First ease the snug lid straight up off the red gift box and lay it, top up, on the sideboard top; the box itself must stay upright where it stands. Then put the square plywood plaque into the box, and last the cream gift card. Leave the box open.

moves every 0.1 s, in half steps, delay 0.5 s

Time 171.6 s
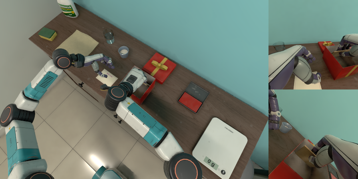C567 R500664333523593530547463580001t515538622i521555621m504554623r488552619l473552606e534632237 L463665346555576465446500416043t515483622i521426623m504424623r488425619l472422607e370654285

Ri500507501m500508500r500510500l500512501 L498512501t500493499i500503500m500502500
Rr500507500l500508500 L500504500t500498500i500499500m499500500
Ri500502500l500504500 Lm500499500l501502500
Li500498500m500499500
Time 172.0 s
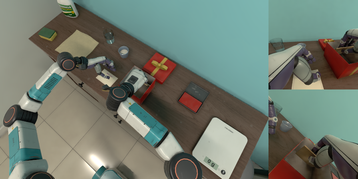C567 R501666333523593530547463580004t515537622i521556621m504555623r488553619l473553607e534633237 L464672347555576465446500416038t515481622i521429623m504428623r488427619l472425607e371657285

Rl499502500
hold
hold
L499498498
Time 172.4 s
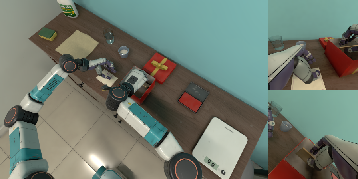C567 R501666333523593530547463580020t515529622i521564623m504564623r488564619l473566608e534633237 L464676347555576465446500416033t515477622i521429623m504429623r488427619l472425607e371659284

hold
L499498498
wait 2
R500486497503502500500 L500504500
R499472496504504499500 L498510501500504500500
R495454494509506498500 L497518500500506500500
R494442492512508499500t500499500i500501500m500501500r500501500l500501500 L493522495500508500500
R502442483513508500500t500496500i500505500m500505500r500505500l500504500e511466494 L483516478500504500500
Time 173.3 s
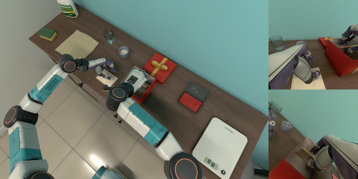C567 R501665333523593530547463580021t515529622i521565623m504565623r488565619l472568608e534633237 L464675347555576465446500416035t515478622i521427623m504427623r488427619l473427607e370658284

R516448472511506504500t500492500i500508500m500508500r500508500l500507499e529454485 L471504459500496500500
R537462456507502509500t500490500i500510500m500510500r500510500l500509499e558468467 L466502448498494501500r499501500e441474457
R554476442507500515500t500489500i500511500m500511500r500511500l501509499e580492450 L468502446497494500500e456502453
R566484432505498519500t500489500i500511500m500511500r500511500l500509498e592508435 L466502448498494501500e462522448
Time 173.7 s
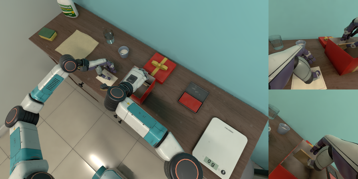C567 R500660332525591532549459577021t515529622i521565623m504565623r488565619l472568608e534631237 L463678347554576463444500417035t515478622i521427623m504427623r488427619l473427607e371660284

R568486428505496522500t500489500i500511500m500511500r500511500l500509498 L466502448498494501500r499502500l500498500e469528448
R568486428505496522500t500489500i500510500m500510500r500510500l500508498e585532420 L471502457l500500501e477528455
R568488428503496520500t500494500l500507498e577534417 L476502466498498501500
R570490430503496520500e570528411 L481504476498498501500r499502500l499499500
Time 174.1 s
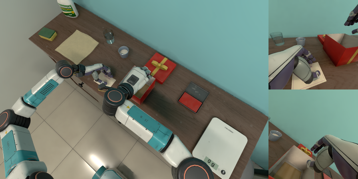C567 R504649327523589539554455571036t515522622i521573623m504573623r488573619l472575608e541624234 L458679340555575464445500417035t515478622i521427623m504427623r488426619l473427607e362656278

R571488429505496522500e566520402 L489504486
R571488429505496522500e558518396 Ll500499500
R571488429503496520500e550516392 L499504496r499503500
R570488427503496520500e542514385
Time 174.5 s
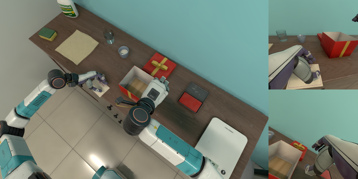C567 R518645311508590543559460570064t515508622i521587623m504587623r488587619l473587605e560627218 L452679330557575467448501414035t515478622i521427623m504427623r488426619l473426608e356662267

R568488431503496520500e532512388 L500504497
R554490445504498518500e519508411 Lr499504499
R537494463503498510500
R518498481501498504500
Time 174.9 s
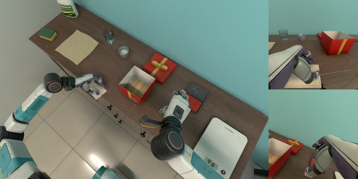C567 R533643296492588547562468571070t515505622i521590623m504590623r487590619l472591604e575633197 L449679327557575467449501414035t515478622i521427623m504427623r488426620l472425608e355665264

R503498495500500503500
Lr500503500
hold
Lr500502500
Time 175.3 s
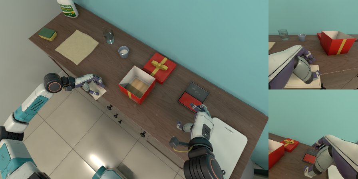C567 R546641283480585549564474572070t515505622i521590623m504590623r487590619l472591604e582635174 L449679327557576467449501414035t515478622i521427623m504427623r487426620l473425608e355665264

hold
R500500500
hold
Lr499501500
